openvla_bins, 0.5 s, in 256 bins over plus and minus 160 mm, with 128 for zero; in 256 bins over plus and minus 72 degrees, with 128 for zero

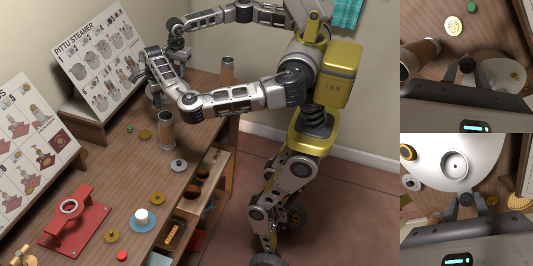R -95 -258 1659, 0 73 68, -92 -27 29, 37. L -164 -119 1508, -1 73 68, -24 -66 71, 37. Base. Camera 1051, 1 -74 -68

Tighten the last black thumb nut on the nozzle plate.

128 128 128 128 55 59 86 128 128 128 129 53 59 85 128 128 128
